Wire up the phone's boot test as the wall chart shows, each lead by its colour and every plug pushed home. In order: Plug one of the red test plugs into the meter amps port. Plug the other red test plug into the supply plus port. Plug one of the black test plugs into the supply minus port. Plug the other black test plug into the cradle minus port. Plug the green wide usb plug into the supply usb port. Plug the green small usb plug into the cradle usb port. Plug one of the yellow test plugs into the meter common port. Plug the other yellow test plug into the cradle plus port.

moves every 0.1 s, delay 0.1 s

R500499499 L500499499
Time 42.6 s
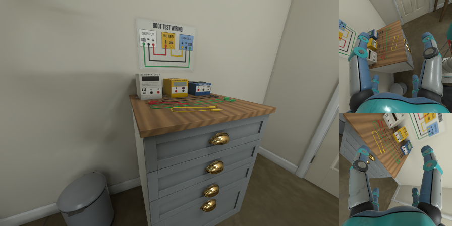C519 R581448292467550580586480548126t500427623i572500623m500572623r428500623e648473248 L451428295570555545564477427126t500573623i573500623m500427623r427500623e375456251 E486519

Rt500506503i497500501m500497501r503500501
Rt500526508i483500506m500483506r517500506
Rt500554507i465500509m500465509r535500509
Rt500574494i454500507m500454507r546500507
Rt500571480i458500502m500458502r542500502
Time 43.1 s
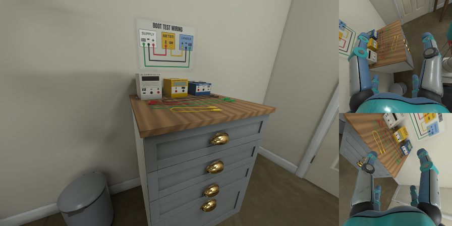C519 R581448292467550580586480548076t500464632i553500630m500553630r447500630e648473248 L451428294570555545564477427126t500573623i573500623m500427623r427500623e375456251 E486519

Ri472500499m500472499r528500499
Ri490500499m500490499r510500499
Rt500504497i485500496m500489497r515500496
Rt500499499i453500466m500451466r549500462
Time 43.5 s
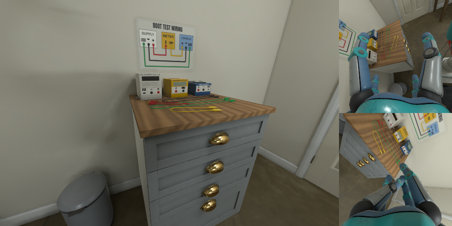C519 R581448292467550580586480548000t500518615i521500631m500524632r479500631e648473248 L451428295570555545565477427126t500573623i573500623m500427623r427500623e375456251 E486519

Rt500489501i451500415m500446414r548500410
Rt500484499i489500396m500481388r508500393
Rt500485496i498500396m500488390r499500394
Rt500486499i498500397r498500395
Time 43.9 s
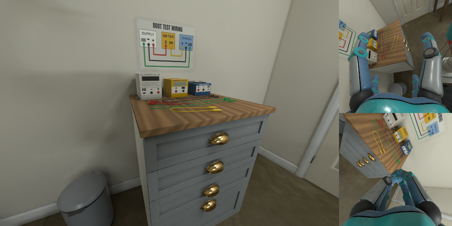C519 R581448292467550580586480548000t500508613i503500622m500510625r498500621e648473248 L451428295570555545565477427126t500573623i573500623m500427623r427500623e375456251 E486519

Rt500490503i499500399m500495395r498500397
Rt500493504i503500400m500497398r497500399
Ri503500403m500498401r496500402
Rt500492509i504500406m500499405r495500404
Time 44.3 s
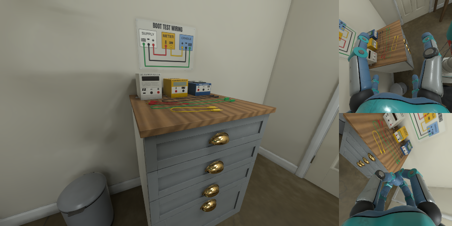C519 R581448292467550580586480548000t500506601i504500611m500506612r497500611e648473248 L451428295570555545564477427126t500573623i573500623m500427623r427500623e375456251 E486519

R498500500499499500500t500491512i504500409m500500409r495500407
R496502500497497501500i504500410m500501410r495500409
R493504499496495502500i505500411r495500410
R490505498494494503500t500491515i505500412m500501412r494500410
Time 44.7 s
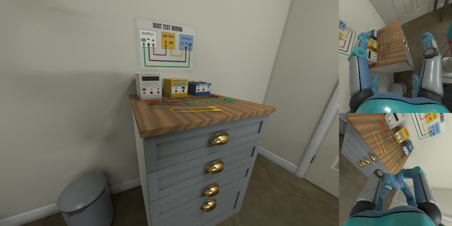C519 R580449292464552577584483551000t500506596i504500607m500506607r496500606e649473249 L451428295570555545564477427126t500573623i573500623m500427623r427500623e375456251 E486519

R487506497492492504500m500502412r494500411
R484508497491490505500i506500413m500502413e499504506
R482509496489488506500r493500411e498504507
R480508494487487507500t500491516m500503413e498502507
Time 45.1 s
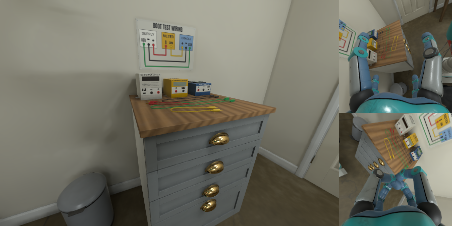C519 R573453291451558565578495563000t500505594i505500605m500507606r496500605e648475250 L451429295570555545565477427126t500573623i573500623m500427623r427500623e375457251 E486519

R479507492485486509500r493500412e498504508
R477505490484485511500t500492515
R477504489482485512500
R477500488480485514500e498504508
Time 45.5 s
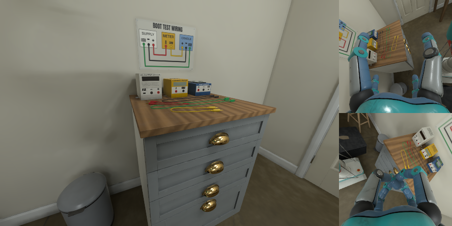C519 R563456286431562538561521576000t500505594i505500605m500507606r496500605e647475253 L451428295570555545565477427126t500573623i573500623m500427623r427500623e375456251 E486519

R477495488478485516500t500491517r494500412e498506510
R479491489476485518500t500492515e497506510
R481487491475487519500t500491516e497507510
R483482495473489521500t500492516
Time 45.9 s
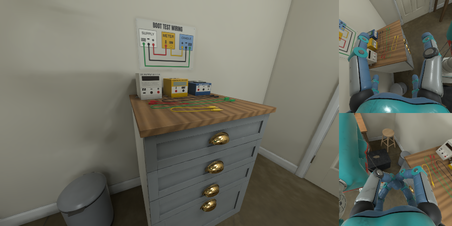C519 R553453280413550501535560572000t500504594i505500605m500507606r496500605e646477257 L451428295570555545565477427126t500573623i573500623m500427623r427500623e375456251 E486519

R485478502471490522500t500492515r492500412
R488475510469492522500m500505413
R491474518467495522500t500492515e497506509
R494475527465497522500t500492516e496507510
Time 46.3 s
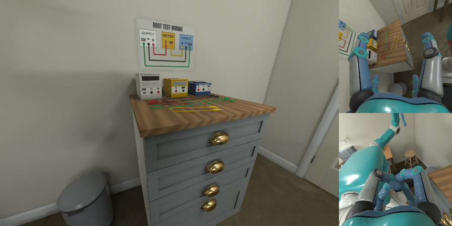C519 R547443282404514474502592540000t500504593i505500604m500507605r495500604e644479262 L451428295570555545565477427126t500573623i573500623m500427623r427500623e375456251 E486519

R496479537463500521500t500492516i505500415e495508511
R498486548462503520500m500500414r495500414e495508510
R499494557461505518500m500503415e494505511
R499504563459506515500m500504414r493500413e496505509
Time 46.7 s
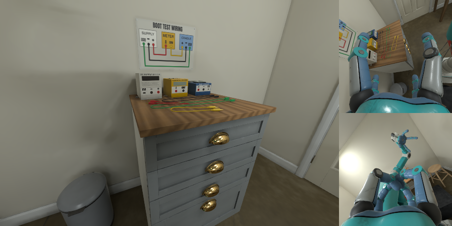C519 R545434300407470480473595485000t500505592i505500603m500507604r495500603e642481267 L451428295570555545565477427126t500573623i573500623m500427623r427500623e375456251 E486519

R500516568458508512500t500491517m500502415r495500414e495505510
R500529573458511510500m500504414r493500413e494503511
R499539573458513506500m500502416r495500415e494503511
R499547572459514502500t500490518m500504415r496500415e493499513
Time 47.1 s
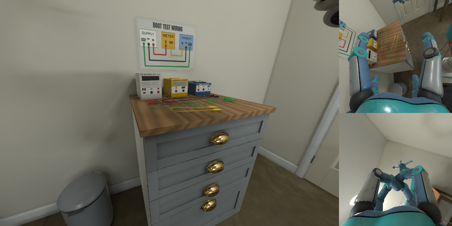C519 R545442332413454518453563438000t500504591i505500602m500507603r495500602e639482272 L451428295570555545565477427126t500573623i573500623m500427623r427500623e375456251 E486519

R499553568460516498500t500491517m500502416r493500414e492498514
R499554562463517493500m500501416r494500414e491493516
R500550552466516489500m500504415r495500415e490489517
R502544542470515486500m500503415r497500414e490486516
